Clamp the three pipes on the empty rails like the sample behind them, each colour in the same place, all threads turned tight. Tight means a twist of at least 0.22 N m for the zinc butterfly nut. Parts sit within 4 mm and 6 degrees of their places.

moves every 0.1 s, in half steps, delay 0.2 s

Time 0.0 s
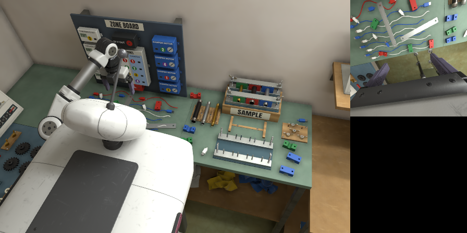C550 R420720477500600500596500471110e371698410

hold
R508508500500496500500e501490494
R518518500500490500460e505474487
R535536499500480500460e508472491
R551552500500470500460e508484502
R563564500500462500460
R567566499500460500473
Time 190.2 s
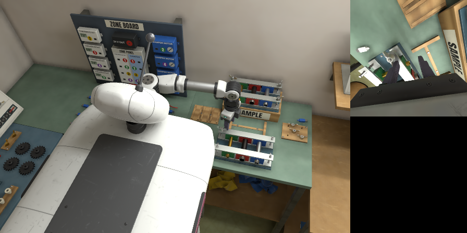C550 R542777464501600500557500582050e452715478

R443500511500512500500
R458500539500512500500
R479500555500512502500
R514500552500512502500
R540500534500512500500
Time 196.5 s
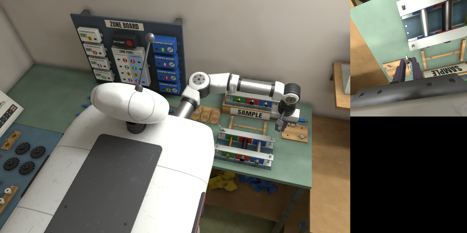C550 R594765446501600501402501519017e504705467

R487520493500476500500
R496516497
hold
R500502500
hold
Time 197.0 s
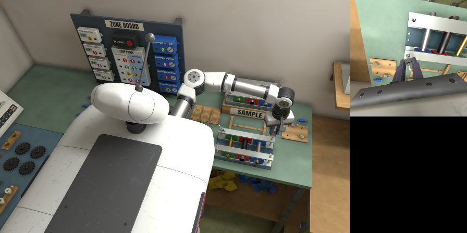C550 R589768443501600500400501492017e501705468

hold
R500506500498500500500
R500512500
R500518500498500500500
R500520500
R500516500
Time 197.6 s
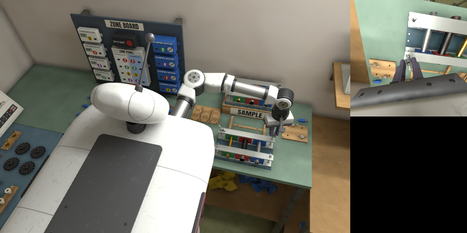C550 R589770443501600499400501492017e501706469

R500512500
R500510500
R500510500
hold
hold
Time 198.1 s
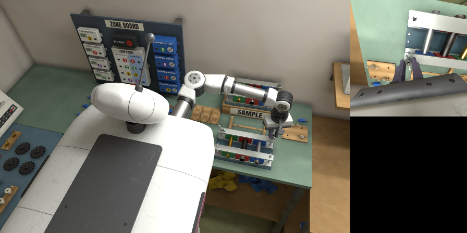C550 R589774443501600499400501492017e501708469

hold
R500506500
R500512500
R500514500
R500512500500500500533
hold
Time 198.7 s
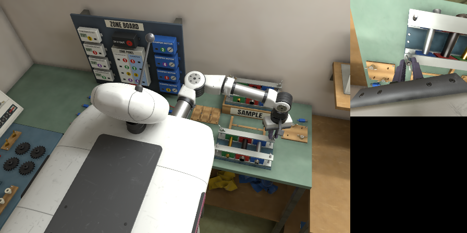C550 R589775443501600499400501492017e501709469

hold
hold
hold
hold
R503500505
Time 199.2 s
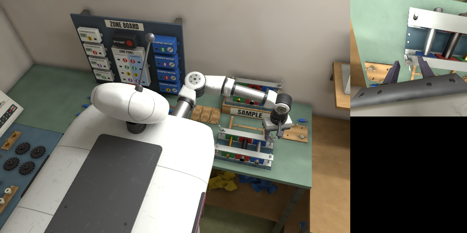C550 R589777443501600499400501492050e501709469

R515504525
R530506545502500500500
R545504539
R552500516502498500500
R548500485
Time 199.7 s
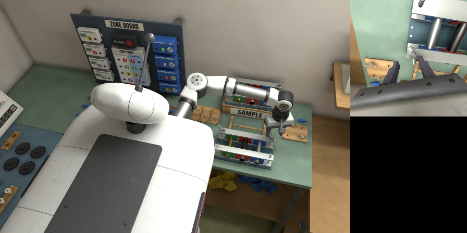C550 R595777450501600499400500492050e505711468

R538500461
R517500444
R493500442
R470500455
R456500477
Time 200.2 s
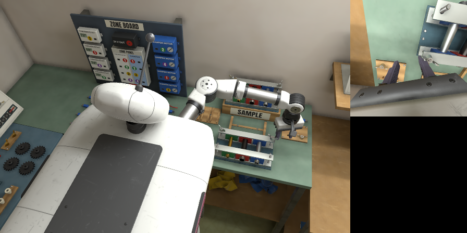C550 R601777440500600500400500492050e513711463

R451500509
R457500534
R477500555
R500500561500498500500
R527500550
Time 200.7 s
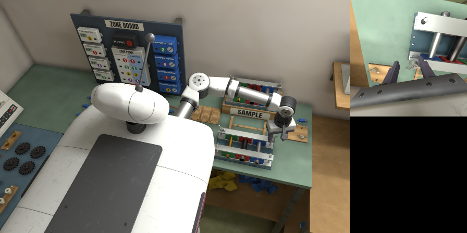C550 R592777443501600500400501492050e504709468

R543500529
R550500496
R545500470
R527500448
R504500440500498500500
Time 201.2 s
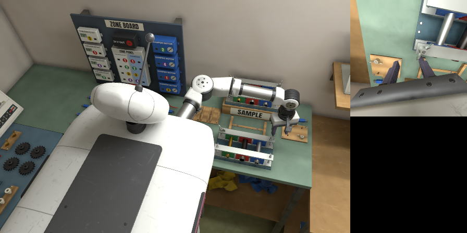C550 R601777447500600500400500491051e511711464

R478498447
R460498468
R449500500
R453500523
R470500547
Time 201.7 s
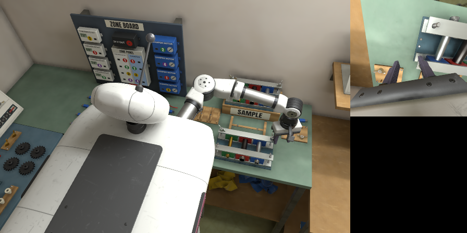C550 R596777438501600500400501490050e508709466

R492500560
R517500558
R537500540
R547502507502500500500
R549502479
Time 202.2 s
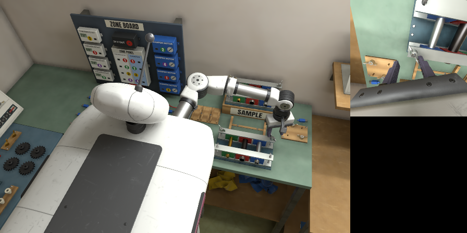C550 R595777450500600499401500490051e506710467

R534500454
R514498442500498498500
R486498444e498498502
R465500459
R451500488
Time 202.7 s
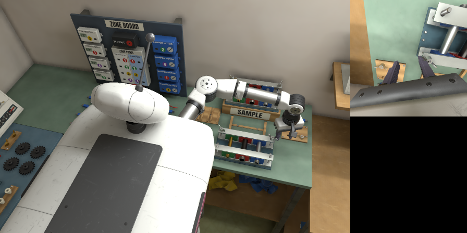C550 R601777440501600500401501489050e513710463

R450500515
R463500542
R483500558500498502500
R509500559
R531500549
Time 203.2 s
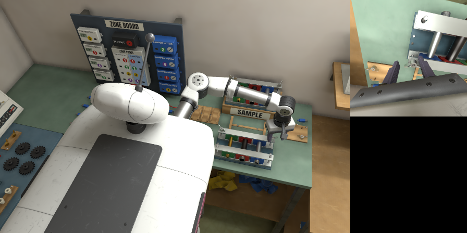C550 R592777444501600500401501489050e504709468

R548500518
R551500490
R540500461
R521500445
R495500442
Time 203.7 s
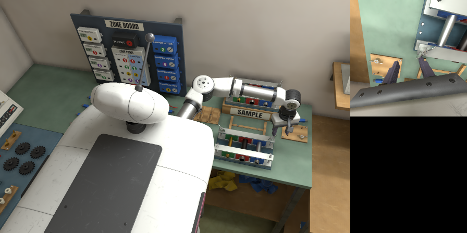C550 R601777447500600500401500488050e512711464

R473500452500498500500
R455500479
R450500504
R457500532
R473500552
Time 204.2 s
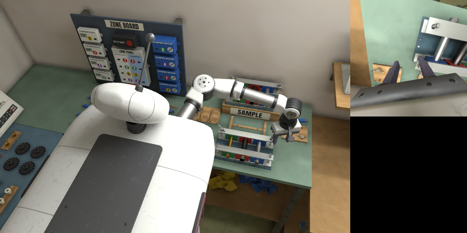C550 R595777439501600501401501488050e508709466

R498500561
R516500552
R506502520500500500500
R485504483500502500500
R474506464500516500500
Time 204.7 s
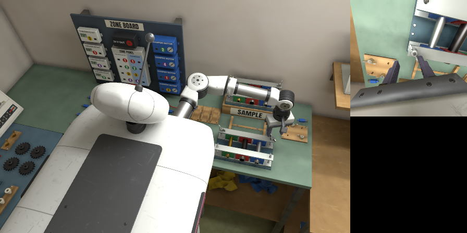C550 R593778449500600500401500487050e504710468

R478506465500526500500
R490504478500522500500
R498502491
hold
R500500500500500500460
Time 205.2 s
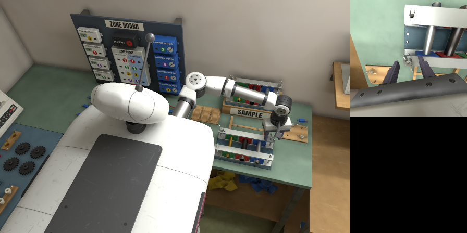C550 R589779443501600500400501501050e502709469

R500500500500500500460
R500500500500500500460
hold
R500500500500500500460
R500500500500500500470
hold
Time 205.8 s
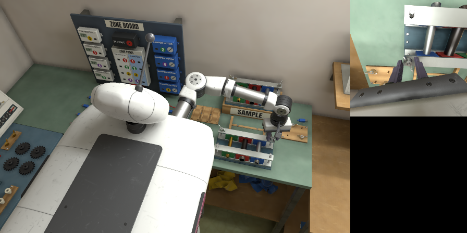C550 R589779443500600500400500501018e502710469

hold
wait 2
R500500500500514500505
R500500500500532500500
R500500500500554500500
R500500500500572500500
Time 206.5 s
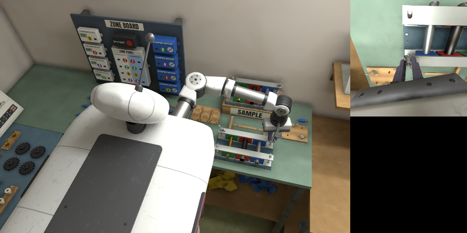C550 R589779443500600500401500511017e502710469

R500500500500592500500
R500500500500608500500
R500500500500616500500
R500500500500618500500
R500500500500620500500
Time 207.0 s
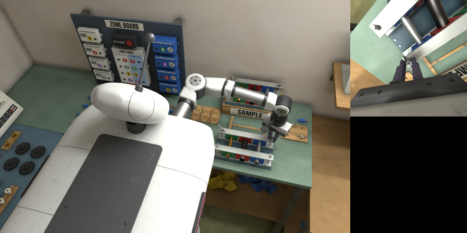C550 R589779443500600500440500580017e502713470

R500500500500620500500
R500500500500620500500
R500500500500622500500
R500500500500624500500
R500500500500622500500
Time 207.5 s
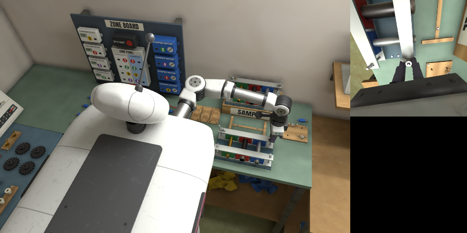C550 R589779443501600500536500593018e502716470

R500500500500608500505
R500500500500592500505
R500500500500576500500
R500500500500564500505
R500500500500552500500
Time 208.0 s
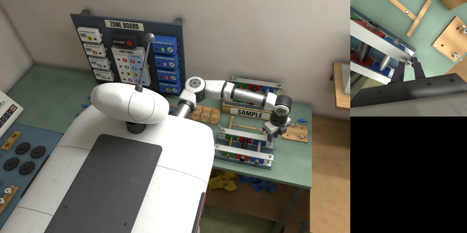C550 R589779443501600500591500541023e502718471

R500500500500544500505
R500500500500538500500
R500500500500532500505
R500500502500526500500
hold
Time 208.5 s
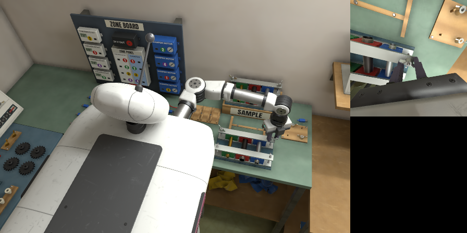C550 R589779443501600500598500518029e502718471

hold
hold
hold
R500500502502524500506
R497500504502534500500
R497500504502540500500
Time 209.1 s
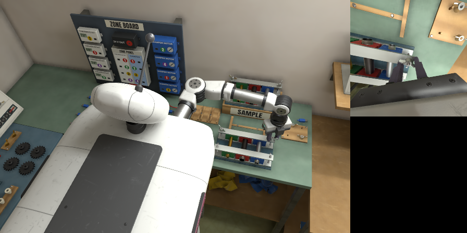C550 R589779443500600499599500516029e502718471

R497500504502540500500
R500500502500540500506
R500500502500542500500
R500500502500540500506
R500500502502536500500
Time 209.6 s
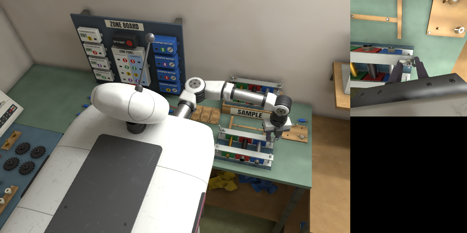C550 R589779443500600500600500497032e502719471

R500500502500532500506
R500500502500530500500
R502500502500526500506
hold
hold
